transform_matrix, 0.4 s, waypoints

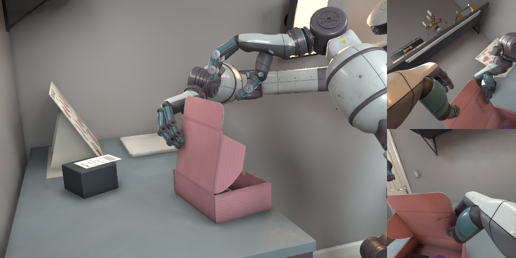R 864 92 1013, 1 70 -72, 96 20 21, 1, tips 21 44 152, 28 64 153, 6 65 152. L 760 181 1159, 61 -4 -79, -76 26 -60, 50, tips 22 -23 153, 30 -93 154, 6 -93 154. Base. Camera 1027 1145 1283, -18 -96 -22, -98 19 -5
right matrix: -0.290 0.957 0.013 0.864 0.690 0.199 0.696 0.092 0.663 0.210 -0.718 1.013; gripper: 0.001; thumb: 0.021 0.044 0.152; index: 0.028 0.064 0.153; middle: 0.006 0.065 0.152
left matrix: -0.231 -0.755 0.614 0.760 -0.964 0.264 -0.038 0.181 -0.134 -0.600 -0.789 1.159; gripper: 0.050; thumb: 0.022 -0.023 0.153; index: 0.030 -0.093 0.154; middle: 0.006 -0.093 0.154
base: 0.000 0.000 0.000

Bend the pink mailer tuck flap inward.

right matrix: -0.285 0.958 0.017 0.865 0.695 0.194 0.692 0.091 0.660 0.210 -0.721 1.010; gripper: 0.000; thumb: 0.025 0.066 0.144; index: 0.029 0.047 0.146; middle: 0.007 0.054 0.146
left matrix: 0.182 -0.803 0.567 0.798 -0.983 -0.136 0.122 0.174 -0.021 -0.580 -0.814 1.159; middle: 0.006 -0.093 0.155
